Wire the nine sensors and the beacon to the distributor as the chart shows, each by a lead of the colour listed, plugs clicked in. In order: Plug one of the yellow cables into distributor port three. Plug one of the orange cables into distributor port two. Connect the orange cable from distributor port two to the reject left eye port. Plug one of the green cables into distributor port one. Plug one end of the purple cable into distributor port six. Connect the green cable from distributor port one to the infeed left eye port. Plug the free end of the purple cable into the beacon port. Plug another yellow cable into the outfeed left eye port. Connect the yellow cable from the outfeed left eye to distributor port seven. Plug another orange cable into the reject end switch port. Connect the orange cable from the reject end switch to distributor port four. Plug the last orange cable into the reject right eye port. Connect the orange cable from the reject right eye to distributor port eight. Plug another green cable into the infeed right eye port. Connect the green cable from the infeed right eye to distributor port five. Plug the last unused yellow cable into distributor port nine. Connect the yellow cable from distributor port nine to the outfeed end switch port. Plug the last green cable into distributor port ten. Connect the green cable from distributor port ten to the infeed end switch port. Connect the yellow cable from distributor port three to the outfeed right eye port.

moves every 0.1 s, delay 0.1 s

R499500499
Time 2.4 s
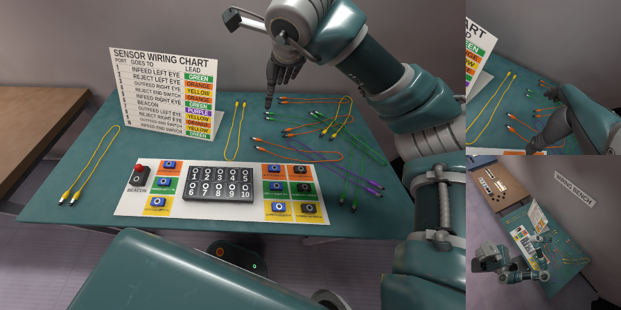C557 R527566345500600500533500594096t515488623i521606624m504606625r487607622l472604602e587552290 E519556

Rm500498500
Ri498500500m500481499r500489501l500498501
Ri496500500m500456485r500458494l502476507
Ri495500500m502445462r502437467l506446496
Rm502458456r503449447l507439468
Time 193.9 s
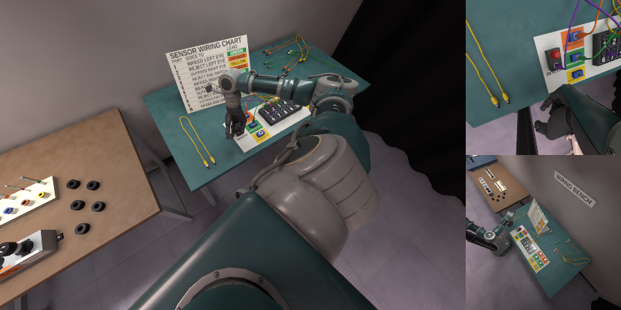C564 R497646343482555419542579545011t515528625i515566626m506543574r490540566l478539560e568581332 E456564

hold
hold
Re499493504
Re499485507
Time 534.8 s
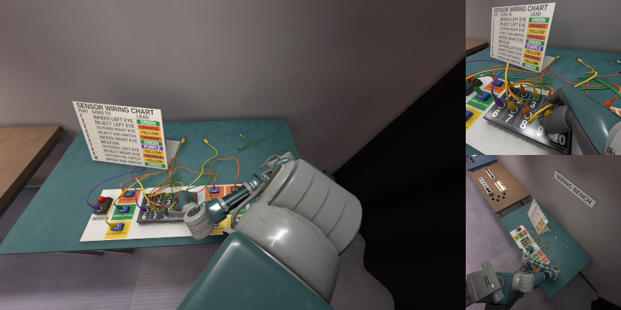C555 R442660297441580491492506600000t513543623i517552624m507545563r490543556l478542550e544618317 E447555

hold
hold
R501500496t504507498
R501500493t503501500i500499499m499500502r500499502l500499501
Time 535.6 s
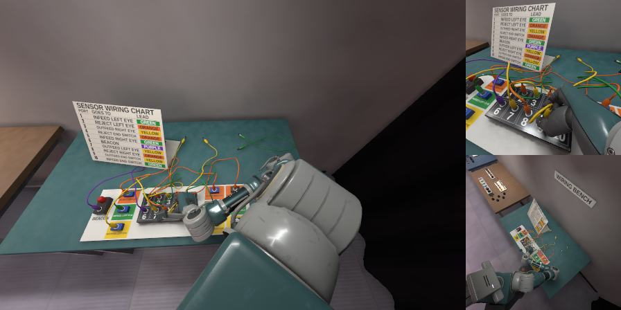C555 R442660296441580491492505600003t515534624i516560625m506544569r490541562l479540556e543619316 E447555

Ri499504500r500500502l500500502
Ri499500500m500500503
Rt500499500i500498500m500500503r500500501
Rm500500503
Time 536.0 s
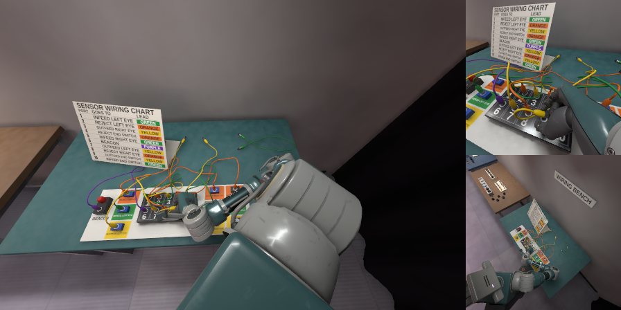C555 R442660296441580491492506600011t515529624i515567626m506544572r490540566l478539559e543619316 E447555

Rm500500503
hold
Rm500500502
R500499498500498498500
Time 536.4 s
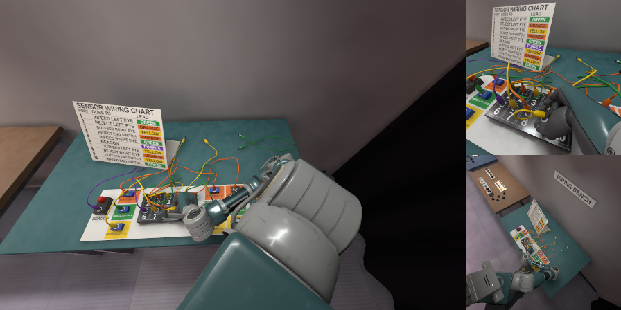C555 R442660296441580491492506600011t515528624i515566626m506543575r490540566l478539559e543619316 E447555

R499499498501497495500m500501500
R498499499501496492500
R498499499501495491500
R498498499502495490500m500500499
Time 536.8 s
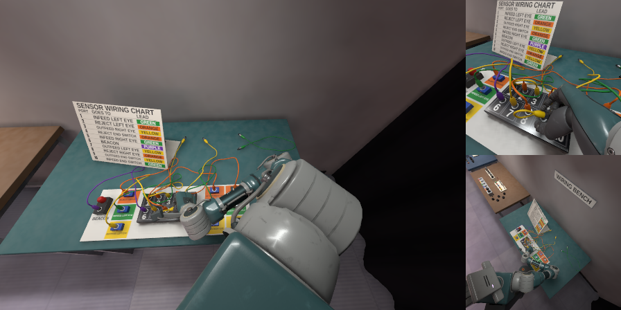C555 R442660296449585489488506599011t515528624i515565626m506544576r490540566l478539559e541619317 E447555

R498499499503495489500
R497499499503494489500
R497499498503493489500e483497507
R497499498503493488500
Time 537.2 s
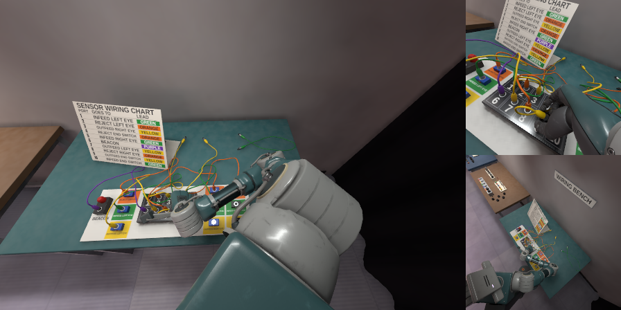C555 R441660296464593489480504598011t515528624i515565625m506544575r490540566l478539559e536619318 E447555

R497499498504493487500
R497499498505493487500
R497499498505493488500
R497499498505493489500
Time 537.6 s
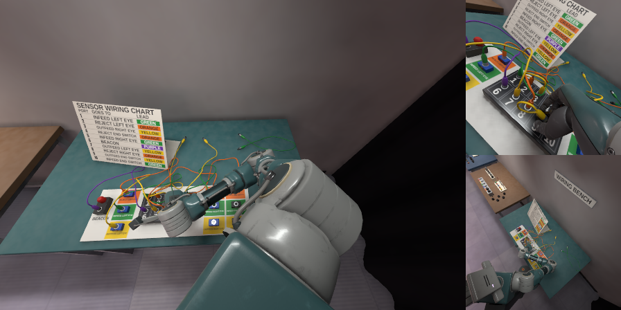C555 R441660296483598492471503596011t515528624i515565625m506544575r490540566l478539559e527619320 E447555

R498500497505493489500
R498500497505493489500
R497500498505494490500
R497500498505494491500
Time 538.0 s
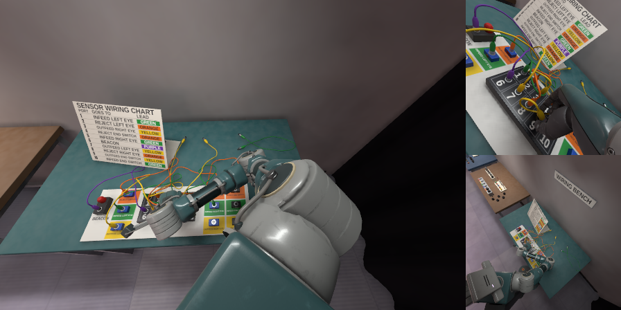C555 R441660295500600498461502592011t515528624i515565625m506544575r490540566l478539559e519619320 E447555

R498500498505495491500
R499500498505496493500e486497502
R499500497504496494500
hold
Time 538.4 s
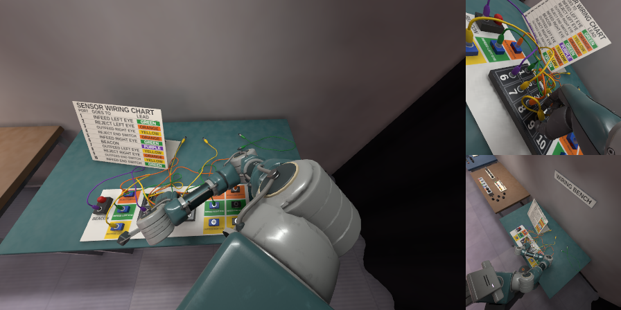C555 R440660295512599506454500589011t515528624i515565625m506544575r490540566l478539559e512618320 E447555

R500499499501499499500
hold
hold
R500500498
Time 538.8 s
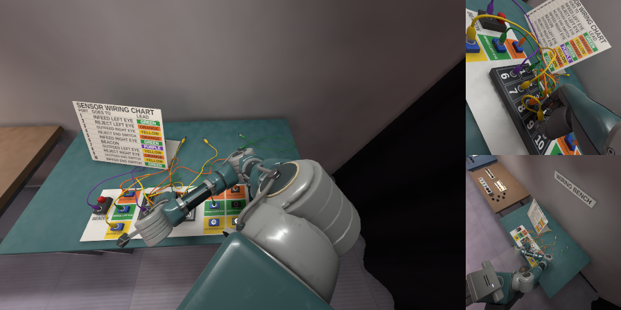C555 R440660295514599507453500588011t515528624i515565625m506544575r490540566l478539559e511617320 E447555

hold
hold
hold
hold
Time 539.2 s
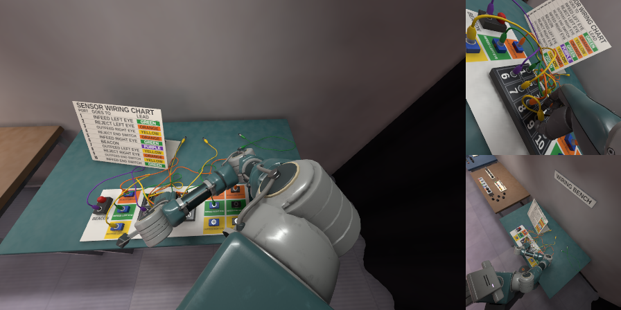C555 R440660295514599507453500588011t515528624i515565625m506544575r490540566l478539559e511617320 E447555

hold
R500500500499504501500
R500500500499507502500t500503500i500497500
R500500499499505502500t500505500i500495500
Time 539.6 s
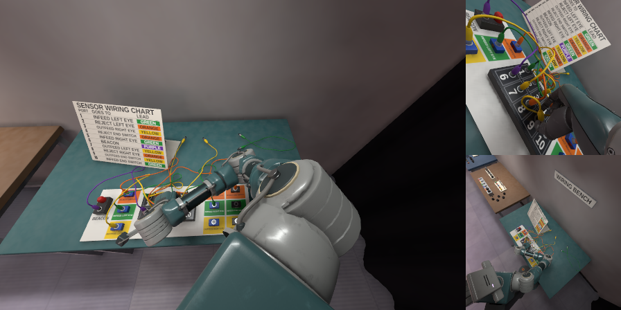C555 R440660296513599506457500590011t515528624i515565625m506544575r490540566l478539559e511618320 E447555

Rt500505500i500495500
Rt500505500i501494500
Rt500505500i501494500
Rt500503499i500496499m500500499
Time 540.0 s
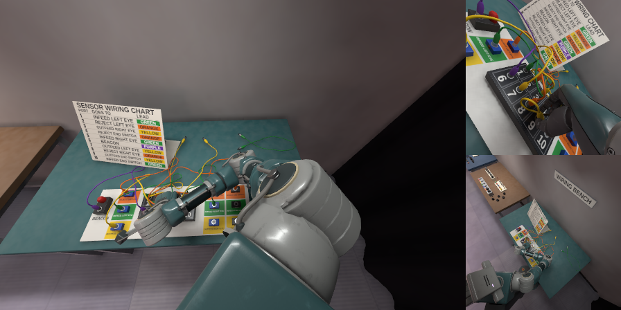C555 R440660295512599505459500591004t515533625i516560626m506544575r490540566l478539559e511618319 E447555

Rt501507497i501492497m500500498r500500498l501500499
Rt501512495i502488495m500500497r500500497l501500497
Rt501513495m500500497
Rt501514496i502488496m500500497r500500497
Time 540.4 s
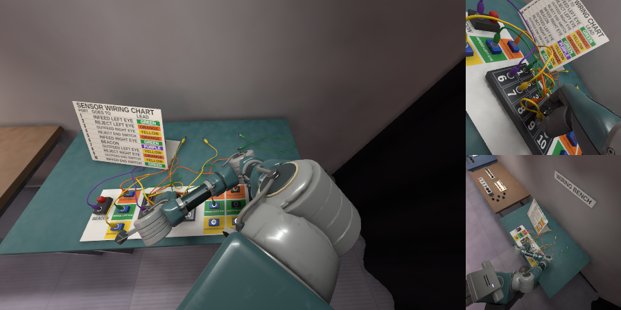C555 R440660295512599505459500591002t515534624i516558625m506544572r490540564l479539557e511618319 E447555

Rm500500497r500500497l501500498
Rm500500497l501501498
Rm500500497r500500497l500501498
hold
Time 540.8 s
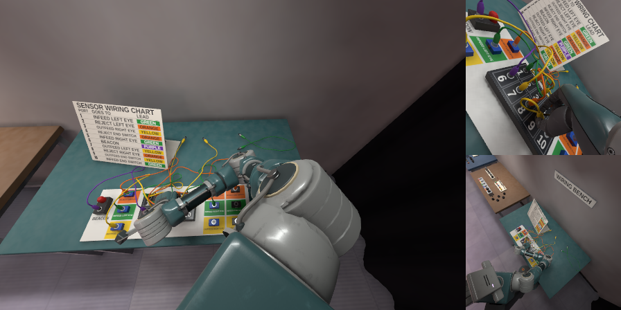C555 R440660295512599505459500591002t515535624i516559626m507544569r490540561l479540555e511618319 E447555

Rt502512496m500500497r500501497l500500498
Rt502515495i503484494m500500497l500501498
R500499499t503523491i504476490m500500497
Rt503525489i505474488m500500497r500501499l500501499
